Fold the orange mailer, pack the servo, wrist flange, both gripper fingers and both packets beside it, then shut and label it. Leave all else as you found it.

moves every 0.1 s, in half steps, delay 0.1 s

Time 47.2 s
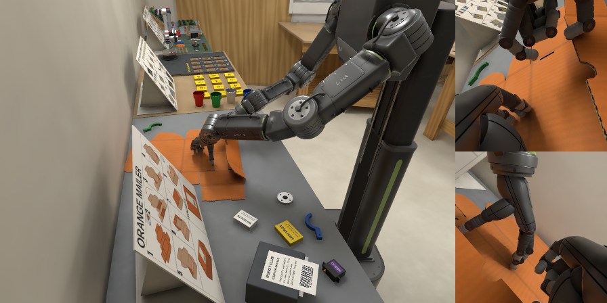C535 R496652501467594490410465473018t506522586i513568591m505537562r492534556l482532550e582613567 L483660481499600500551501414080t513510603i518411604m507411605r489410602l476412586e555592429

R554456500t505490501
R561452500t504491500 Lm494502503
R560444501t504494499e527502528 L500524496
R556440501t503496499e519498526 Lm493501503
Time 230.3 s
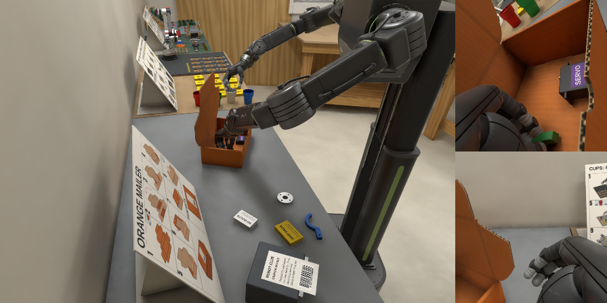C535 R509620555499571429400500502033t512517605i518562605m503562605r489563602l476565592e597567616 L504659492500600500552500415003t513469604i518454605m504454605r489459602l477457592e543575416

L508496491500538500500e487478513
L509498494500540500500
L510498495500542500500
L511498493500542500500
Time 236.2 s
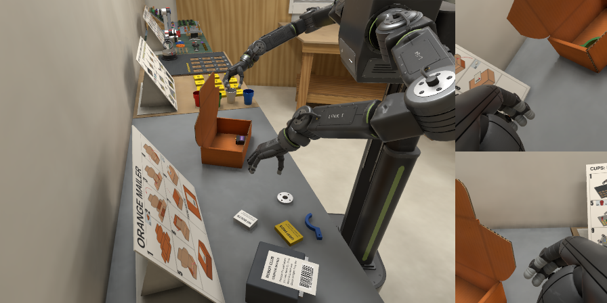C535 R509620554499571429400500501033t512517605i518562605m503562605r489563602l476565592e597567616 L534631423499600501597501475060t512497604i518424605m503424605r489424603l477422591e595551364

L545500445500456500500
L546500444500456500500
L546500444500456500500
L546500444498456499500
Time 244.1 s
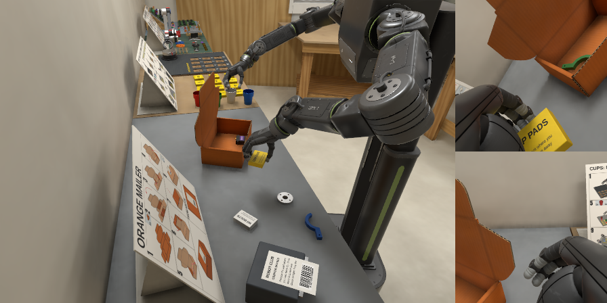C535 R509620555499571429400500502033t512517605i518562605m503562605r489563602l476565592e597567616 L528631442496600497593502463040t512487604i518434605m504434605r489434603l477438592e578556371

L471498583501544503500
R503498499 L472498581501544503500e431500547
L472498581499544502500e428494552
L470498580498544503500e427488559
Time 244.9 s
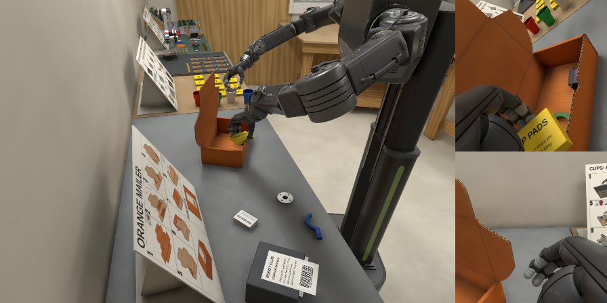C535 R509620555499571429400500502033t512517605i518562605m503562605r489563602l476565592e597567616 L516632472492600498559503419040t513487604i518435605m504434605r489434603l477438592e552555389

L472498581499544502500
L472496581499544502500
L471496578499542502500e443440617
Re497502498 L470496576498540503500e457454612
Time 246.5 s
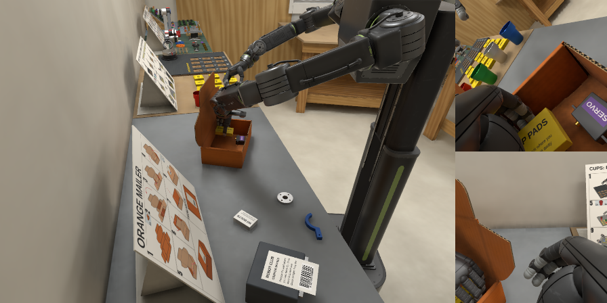C535 R509620555499571429400500502033t512517605i518562605m503562605r489563602l476565592e597567616 L501653513490599501488500401040t513487604i517434605m504434605r489434603l477438592e538573437

L504530498t500493500i500504500m500502500r500501500
Lt500501500i500499500m500499500r500499500
Lt500501500i500499500l500499500
Lt500501500i500498500m500498500r500498500l500497500
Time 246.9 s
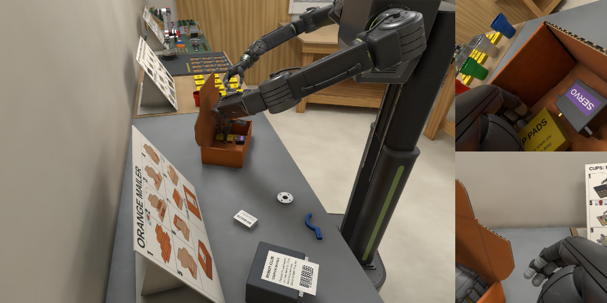C535 R509620555499571429400500502033t512517605i518562605m503562605r489563602l476565592e597567616 L501660513490599501488500401042t513488605i518434605m504434605r489434603l477438592e541578439

Lt500501500i500498500m500497500r500497500l500496500
L501498498t500504500i500495500m500495500r500495500l500494500
Lt500506500i500493500m500493500r500495500l500491500
Lt500504500i500494500m500493500l500492500
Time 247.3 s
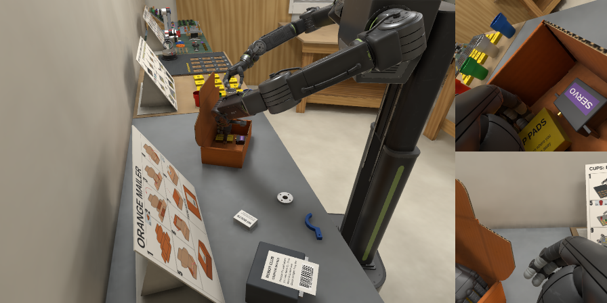C535 R509620555499571429400500502033t512517605i518562605m503562605r489563602l476565592e597567616 L501660513489599501488500401047t513490604i518431605m504431605r489430603l477433592e541578439

Li500498500
Li500501500m500497499
Lm499498499
hold
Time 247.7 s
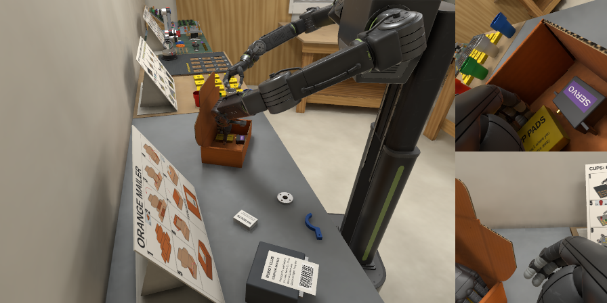C535 R509620555499571429400500502033t512517605i518562605m503562605r489563602l476565592e597567616 L501660513489599501488500401056t513494604i518426605m504424605r489427603l477426592e541578439

Lm499500500
hold
Lm500501501
Lm501502501
Lm501503500
L502498497
hold
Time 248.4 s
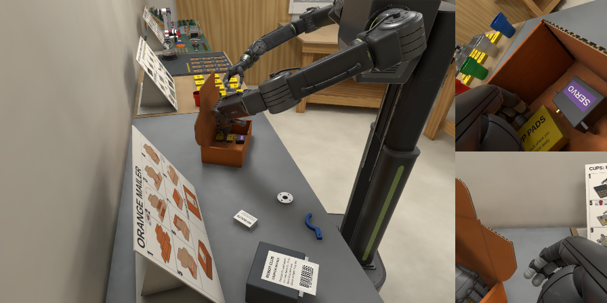C535 R509620555499571429400500502033t512517605i518562605m503562605r489563602l476565592e597567616 L501660513489599501488500401055t513494604i518427605m503426605r489427603l477426592e541578439

hold
L502498497
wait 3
L501476498e490478497
L502452497
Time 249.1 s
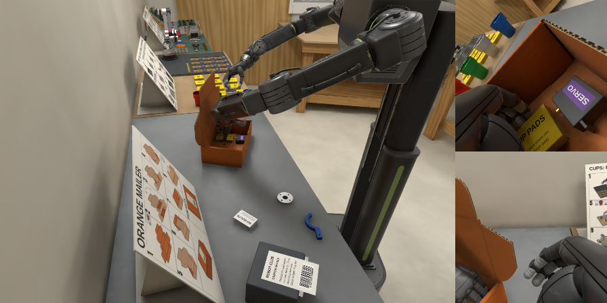C535 R509620555499571429400500502033t512517605i518562605m503562605r489563602l476565592e597567616 L501660512489599501488500401055t513494604i518427605m504427605r489427603l477426592e541578439

L504430498
L504420498
L504412498
L503414499
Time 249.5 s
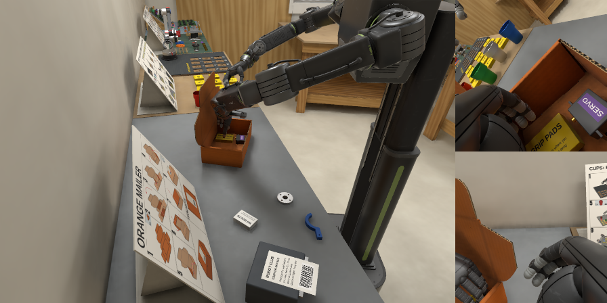C535 R509620555499571429400500501033t512517605i518562605m503562605r489563602l476565592e597567616 L501649512489599501488500401055t513494604i518427605m504427605r489427603l477426592e537570435

L504438498e488456488
hold
hold
hold
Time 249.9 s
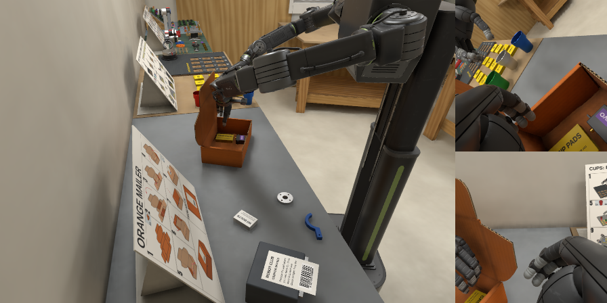C535 R509620555499571429400500502033t512517605i518562605m503562605r489563602l476565592e597567616 L501638512489599501488500401055t513494604i518427605m504427605r489427603l477426592e535561432

hold
L503498499e507524497
Le511540493
Le516552489
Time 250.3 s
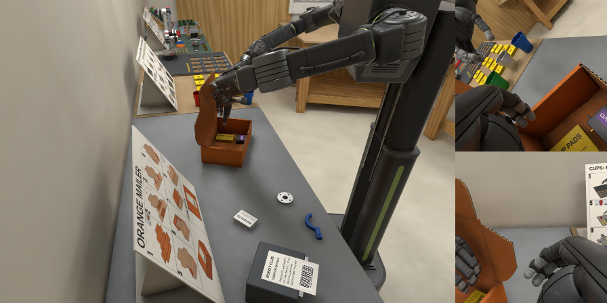C535 R509620555499571429400500501033t512517605i518562605m503562605r489563602l476565592e597567616 L501638512489599501488500401055t513494604i518427605m504427605r489427603l477426592e535562431

Le520556491
Le519552495
hold
L501498498
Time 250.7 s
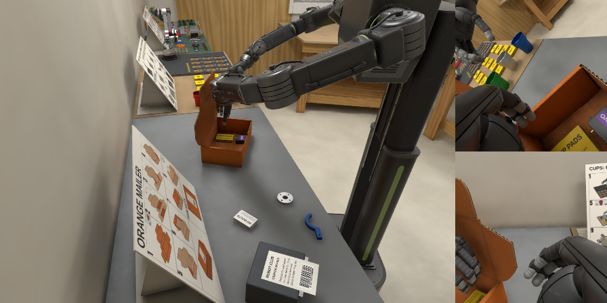C535 R509620555499571429400500502033t512517605i518562605m503562605r489563602l476565592e597567616 L501638512490599501488500401055t513494604i518427605m504427605r489427603l477426592e538571429

L501498498
hold
hold
L510474471500490500500t500497500i500501500r500501500
L519454441501480498500t500492500i500504500m500502500r500502500l500501500
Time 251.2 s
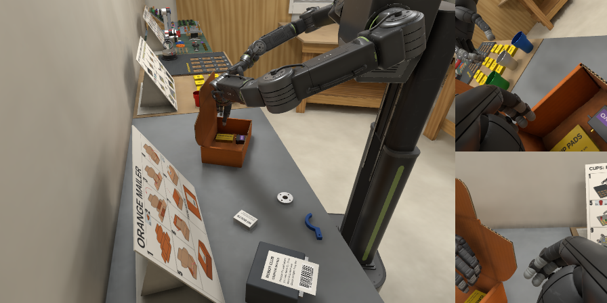C535 R509620555499571429400500502033t512517605i518562605m503562605r489563602l476565592e597567616 L501637512489599501488500401055t513494604i518427605m504427605r489427603l477426592e539572428

L527456406501470498500t500498500i500501500m500501500
L534478387502464497500t500494500i500504500m500503500r500503500l500502499
L535492376502460497500t500501500i500502500r500502500l499497499
L538498373502458497500t500497500m500501500r500503500l499500499
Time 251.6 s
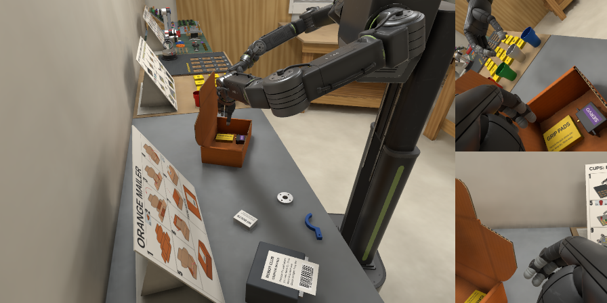C535 R509620555499571429400500501033t512517605i518562605m503562605r489563602l476565592e597567616 L504631499490599500504500400048t513489605i518430605m504428605r489429603l478430593e542567412

L538500373502458497500t500492499i500504500m500502500l499500499
L538500373502458497500t500499500i500503500m500504500r500503500l499499499
L539500374502458497500t500497500i500503500m500502500l499499498
L539500374502458497500t500502500m500501500r500502500l499494498e588480409
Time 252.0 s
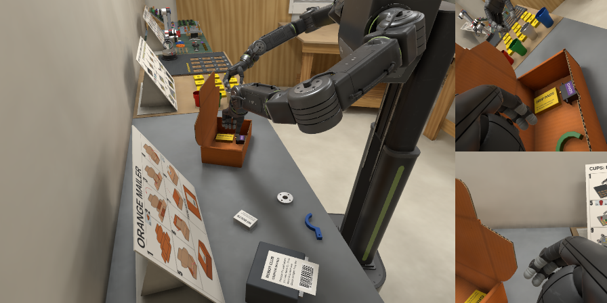C535 R509620555499571429400500501033t512517605i518562605m503562605r489563602l476565592e597567616 L511631476491600499530502405039t513484604i518434605m504431605r489432603l478433594e554565391

L542500373502456497500t500499500l499500498e592474418
L545502375500456496500t500501500i500501500m500503500r500502499l500498499
L554500381500456496500t500498500i500502500m500501500l500504500
L564500387502458497500t500493499i500504499m500502500r500501500
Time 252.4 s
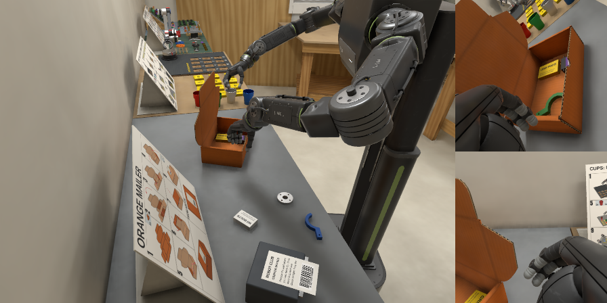C535 R509620555499571429400500501033t512517605i518562605m503562605r489563602l476565592e597567616 L518631454493600499554503416038t513485604i518435605m504433605r489434602l477431592e570561376

L575500396502458497500t499500500i500501500m499500500
L585500402502458497500t500503500i500499500m500502500
L593500409502458497500
L595500413501458498500
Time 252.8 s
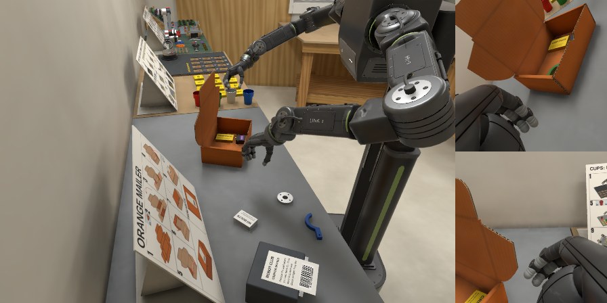C535 R509620555499571429400500501033t512517605i518562605m503562605r489563602l476565592e597567616 L530631434495600499575503434035t512483604i518437605m503435605r489435602l477434592e590554366

L596500416502458497500
L598500417500458496500
L599500415502458497500e592436502
L599500415502458497500e601446510
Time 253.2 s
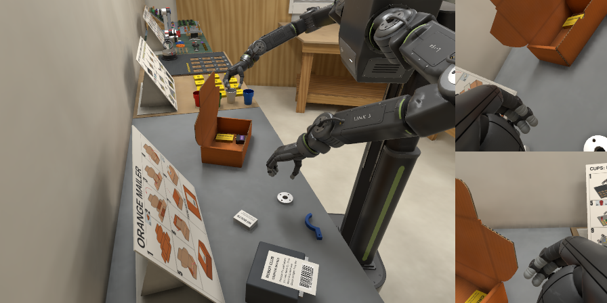C535 R509620555499571429400500501033t512517605i518562605m503562605r489563602l476565592e597567616 L547631418497600499590502456037t513485604i518436605m504436605r489435602l477434592e607542363

L599500415502456497500e609452517
L599500415502456497500
L599500415501458498500
L593502421501462498500
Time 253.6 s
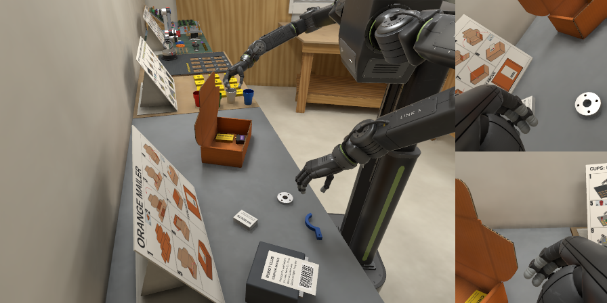C535 R509620555499571429400500501033t512517605i518562605m503562605r489563602l476565592e597567616 L565631403499600500598501481037t513485604i518436605m504436605r489435602l477434592e627532365

L566502446501474498500
L534500474501486498500
hold
hold
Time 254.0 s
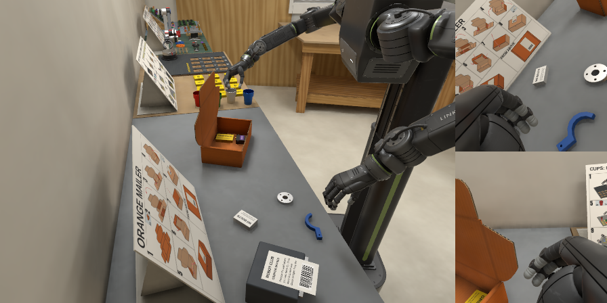C535 R510620555499571429400500501033t512517605i518562605m503562605r489563602l476565592e597567616 L578631392499600500600501499037t513485604i518436605m504436605r489435602l477434592e642529372

hold
L500500500
hold
L483508497
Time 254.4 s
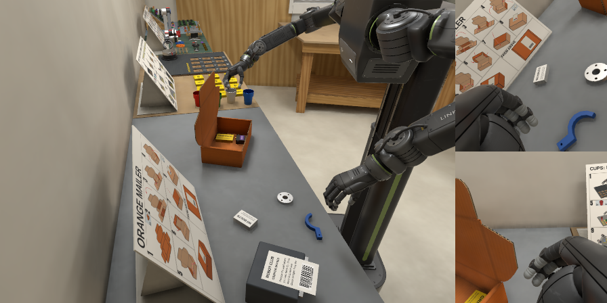C535 R509620555499571429400500502033t512517605i518562605m503562605r489563602l476565592e597567616 L577631392500600500600500500037t513485604i518436605m504436605r489435602l477434592e642529372

L450522490
L437548488
L452582490
L477602495498500499500e422578471
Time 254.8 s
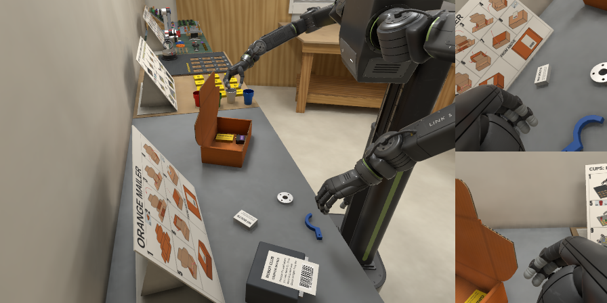C535 R509620555499571429400500502033t512517605i518562605m503562605r489563602l476565592e597567616 L571635391500600501600500500037t513485604i518436605m504436605r489435602l477434592e635533368

Re498502499 L496608500e398566475
L503594499e378550482
L503574499e384534490
L503550502e413524496
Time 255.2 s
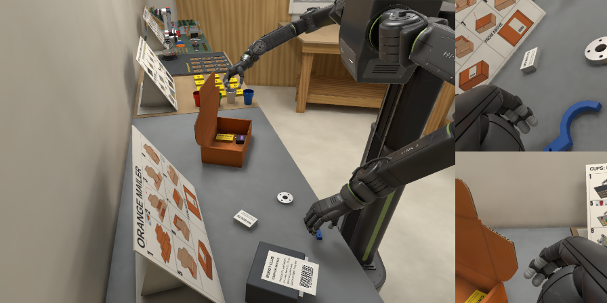C535 R509620554499571430400500502033t512517605i518562605m503562605r489563602l476565592e597567616 L568654390500600500600500500037t513485604i518436605m504436605r489435602l477434592e618546363

L502526504500500500500
L503508502
hold
Lt500496500i500505500m500505500r500505500l500504500
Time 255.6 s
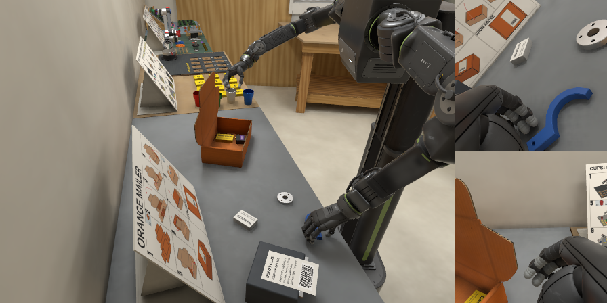C535 R509620555499571429400500502033t512517605i518562605m503562605r489563602l476565592e597567616 L568660390500600500600500499037t513485604i518436605m504436605r489435602l477434592e607549363

hold
Lt500496500i500505500m500505500r500505500l500504500
Lt500496500i500504500m500505500r500505500l500504500
Li500504500m500504500r500505500l500504500
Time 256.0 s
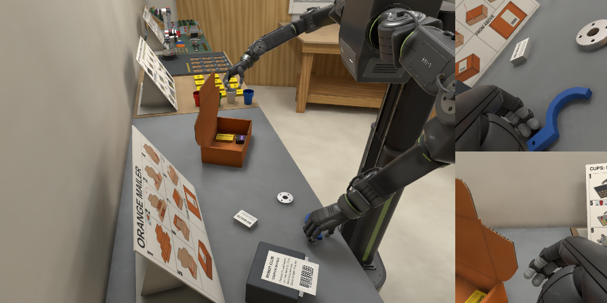C535 R509620555499571429400500502033t512517605i518562605m503562605r489563602l476565592e597567616 L568660390500600500600500499028t513482604i518441605m504441605r489440602l477438592e607549363

Lt500497500i500504500m500505500r500506500l500505500
Lt500496500i500505500m500505500r500506500l500505500
Li500505500m500505500r500506500l500505500
Lt500496500i500505500m500505500r500506500l500506500
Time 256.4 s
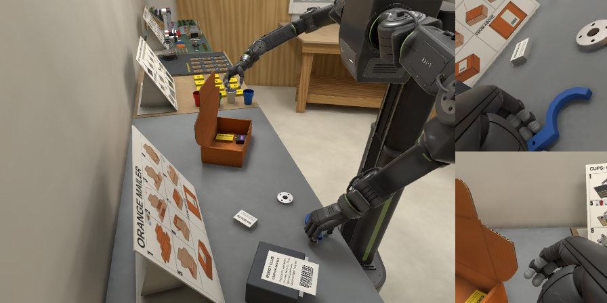C535 R509620555499571429400500502033t512517605i518562605m503562605r489563602l476565592e597567616 L568660390500600500600500499019t513478604i518446605m504447605r489447602l477443592e607549363

Lt500496500i500505500m500505500r500506500l500506500
Lt500496500i500505500m500505500r500506500l500506500
Lt500501500i500505500m499500500r500505500l500506500
Lt500494498i500503499m500501499r500502500
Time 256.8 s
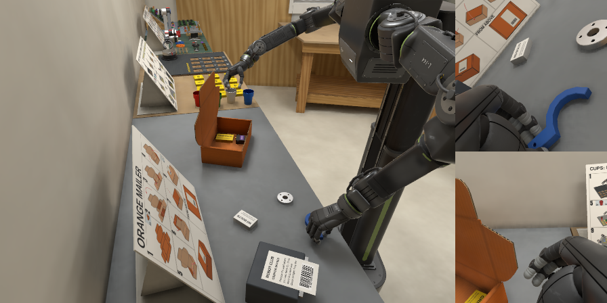C535 R509620555499571429400500502033t512517605i518562605m503562605r489563602l476565592e597567616 L568660390500600500600500499011t513475605i518451606m504452606r489455603l477451592e607549363

Lt501486495i500505497m500502498
Lt502480493i499507496m500504498
Lt502483495m500505498
L502490501i499510496m500506497l500501500
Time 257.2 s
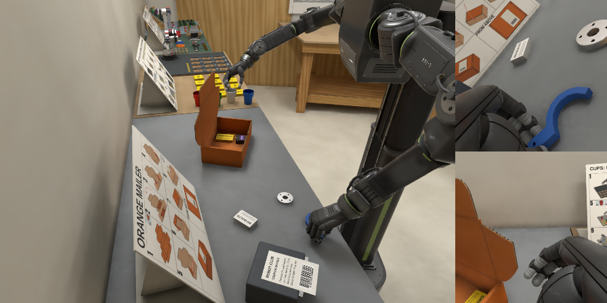C535 R509620555499571429400500502033t512517605i518562605m503562605r489563602l476565592e597567616 L568660390500600500600500499009t513473603i518451605m503451605r489457603l477455592e607549363

L502470501
Re502500501 L502440501e564460502
L503406499e585432507
L503380499e589412515
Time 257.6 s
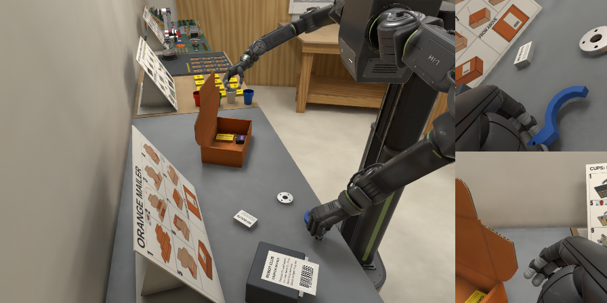C535 R509620554499571429400500502033t512517605i518562605m503562605r489563602l476565592e597567616 L568656390500600500600500500008t513472604i517451605m503452605r489457603l477456592e613546363

L500368500e578396522
L502390501
L501434503
Lt500485495i500511496
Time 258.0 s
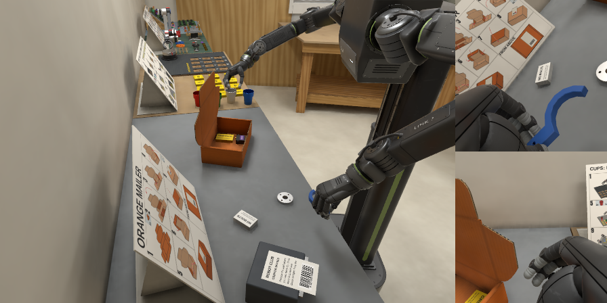C535 R509620555499571429400500501033t512517605i518562605m503562605r489563602l476565592e597567616 L568634390500600500600500500008t514472604i517451605m503452605r489457603l477456592e627529366

hold
hold
hold
hold
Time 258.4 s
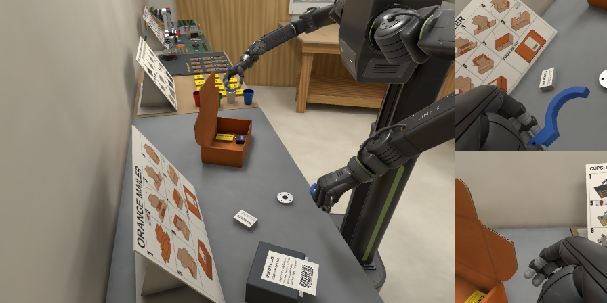C535 R509620554499571429400500502033t512517605i518562605m503562605r489563602l476565592e597567616 L568631390500600500600500499008t513472604i518451605m503452605r489457603l477456592e628527367

hold
hold
L502500501
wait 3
L481500535500516500500
L458500568500532500500
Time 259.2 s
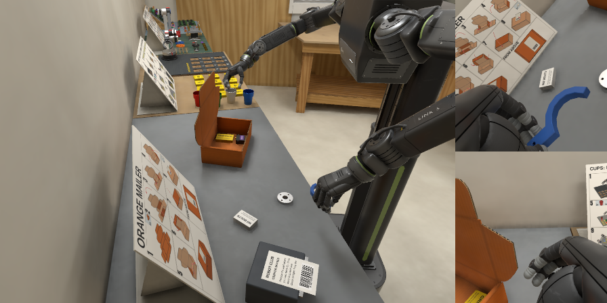C535 R509620555499571429400500502033t512517605i518562605m503562605r489563602l476565592e597567616 L568631390500600500600500499008t513472604i518451605m503452605r489457603l477456592e628527367

L441500593500542500500
L438498598500544500500
L437498600502544501500
L439498601502546501500
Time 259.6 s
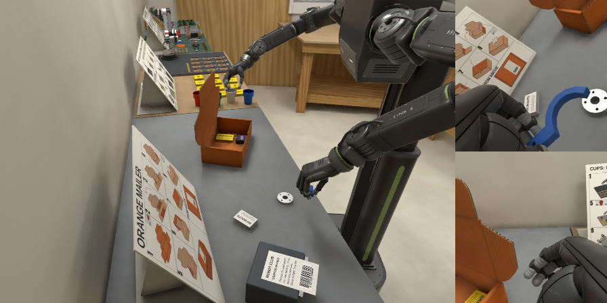C535 R509620555499571429400500502033t512517605i518562605m503562605r489563602l476565592e597567616 L559632404500600499597500477008t513472604i518451605m503452605r489457603l477456592e616531364

L440498599502546501500
L438498598502546501500
L438498598502544501500
L438498598500544500500
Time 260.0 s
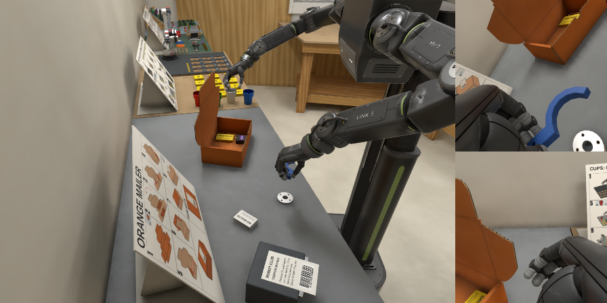C535 R509620555499571429400500502033t512517605i518562605m503562605r489563602l476565592e597567616 L547632422500600500587500451008t513473604i518451605m503452605r489457603l477456592e604543363

L438496598499546502500
L438498598500546500500
L438498598502546501500e414576541
L440498599502546501500e406564551
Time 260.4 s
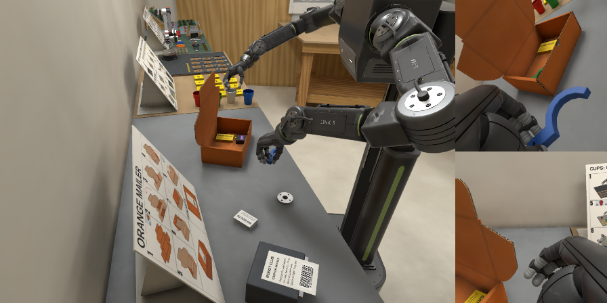C535 R509620555499571429400500502033t512517605i518562605m503562605r489563602l476565592e597567616 L536632440500600500570499429008t513473604i518452605m503452605r489457603l477456592e591559366

L440496599501546503500
L438496598501544503500
L439498596501544503500
L439498596500544500500
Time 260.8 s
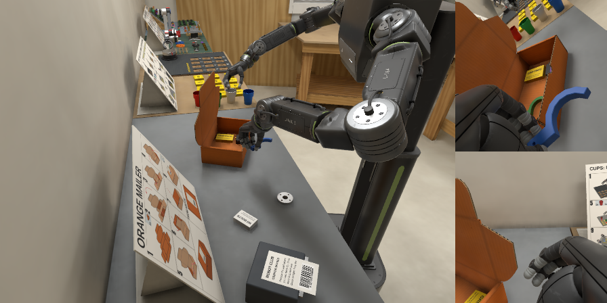C535 R509620555499571429400500502033t512517605i518562605m503562605r489563602l476565592e597567616 L524632458500600500547500412008t513473604i518452605m503452605r489457603l477456592e574570377

L439498596500544500500
L438496598502544501500
L438496598501544503500
L438496598501544503500
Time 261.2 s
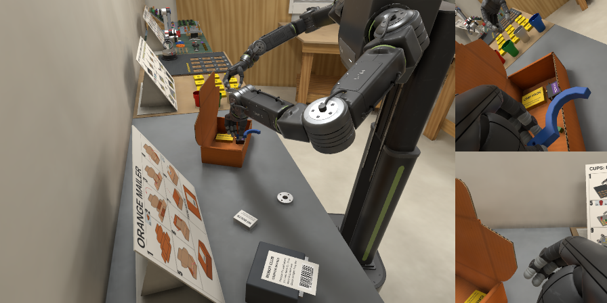C535 R509620555499571429400500502033t512517605i518562605m503562605r489563602l476565592e597567616 L513632475501600500521500402008t513473604i518452605m503452605r489457603l477456592e558576393

L439498596501544503500
L442504591501542503500
L463534562501530503500
L482568529
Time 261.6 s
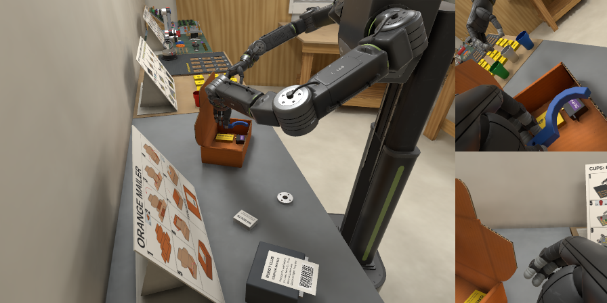C535 R509620555499571429400500502033t512517605i518562605m503562605r489563602l476565592e597567616 L501632493501600500494500400008t513473604i518452605m503452605r489457603l477456592e545578415

L498590503
L503594495e511534535
L503588495
L502580497
